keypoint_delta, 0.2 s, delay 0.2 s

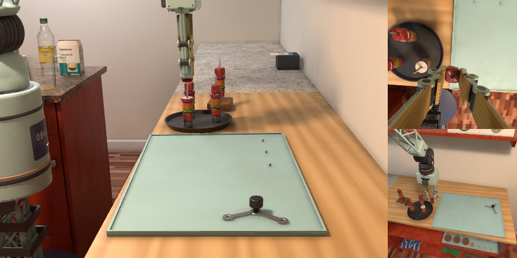R -26 223 1282, 1 100 -2, -13 -2 -99, 29. Base. Camera 1308, -1 30 95, 100 3 0

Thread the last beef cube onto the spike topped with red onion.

R498496577494498503501501512 B500500500
